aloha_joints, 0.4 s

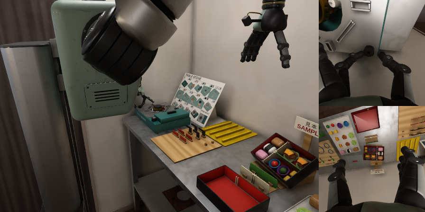R joints 140 13 -126 88 -72 49 67, 548 -102 1335, 0 0 -100, 0 100 0, 126, tips 0 -75 145, 23 74 147, 0 74 147, -23 74 147. L joints 50 94 -84 84 -52 -3 89, 318 719 942, 5 17 -98, -99 -12 -7, 34, tips 0 25 145, 23 -103 129, 0 -26 147, -23 -101 130. Torso joints 888. Base. Camera 8 -621 1432, 31 89 -34, 94 -34 -3
[0.874, 1.644, -1.472, 1.458, -0.902, -0.053, 1.551, 0.27, 0.000, 0.025, 0.145, 0.023, -0.103, 0.129, 0.000, -0.026, 0.147, -0.023, -0.101, 0.130, 2.441, 0.232, -2.202, 1.530, -1.249, 0.852, 1.161, 1.00, 0.000, -0.075, 0.145, 0.023, 0.074, 0.147, 0.000, 0.074, 0.147, -0.023, 0.074, 0.147, 0.888, 0.000, 0.000, 0.000]

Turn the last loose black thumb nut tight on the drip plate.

[0.887, 1.589, -1.429, 1.458, -0.961, -0.093, 1.584, 0.25, 0.000, 0.026, 0.145, 0.023, -0.103, 0.129, 0.000, -0.022, 0.146, -0.023, -0.103, 0.129, 2.439, 0.227, -2.203, 1.524, -1.249, 0.854, 1.160, 1.00, 0.000, -0.075, 0.145, 0.023, 0.074, 0.147, 0.000, 0.074, 0.147, -0.023, 0.074, 0.147, 0.888, 0.000, 0.000, 0.001]
